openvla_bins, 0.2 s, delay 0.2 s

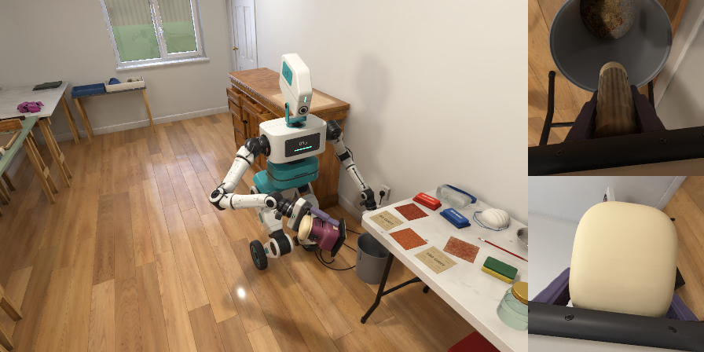R 253 221 1151, 82 47 -31, -25 79 55, 98. L 717 359 1877, 31 95 9, 84 -32 44, 46. Base. Camera 1669, -4 -86 -52

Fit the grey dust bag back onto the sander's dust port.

128 128 128 128 128 128 175 124 116 128 91 144 116 89 128 128 128
